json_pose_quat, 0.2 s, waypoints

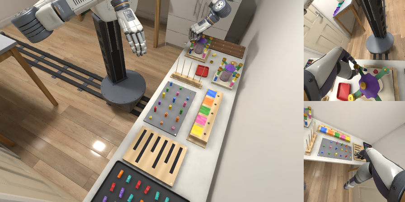R 504 -149 1088, 0 0 -100, 100 0 0, 96, tips 15 -12 123, 21 106 124, 4 106 125, -13 107 122, -28 104 102. L 469 300 917, 0 1 -100, 51 86 0, 6, tips 14 -32 124, 15 -62 125, 6 -44 64, -10 -41 57, -21 -40 52. Base. Camera 1014 -471 1517, -44 38 -81, 61 79 4
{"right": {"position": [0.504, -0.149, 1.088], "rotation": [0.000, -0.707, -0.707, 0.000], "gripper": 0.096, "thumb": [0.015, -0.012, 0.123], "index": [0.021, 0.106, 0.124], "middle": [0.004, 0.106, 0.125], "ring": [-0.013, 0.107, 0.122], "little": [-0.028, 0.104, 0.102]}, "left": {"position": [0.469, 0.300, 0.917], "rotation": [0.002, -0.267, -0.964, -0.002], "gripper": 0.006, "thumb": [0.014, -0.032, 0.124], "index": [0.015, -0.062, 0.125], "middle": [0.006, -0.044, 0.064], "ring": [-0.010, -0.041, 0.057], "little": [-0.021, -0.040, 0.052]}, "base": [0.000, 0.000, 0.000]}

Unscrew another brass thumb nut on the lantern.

{"left": {"position": [0.469, 0.301, 0.918], "rotation": [0.001, -0.018, -1.000, 0.000], "gripper": 0.000, "thumb": [0.017, -0.049, 0.119], "index": [0.018, -0.046, 0.119], "middle": [0.006, -0.045, 0.063], "ring": [-0.010, -0.042, 0.056], "little": [-0.021, -0.041, 0.051]}}
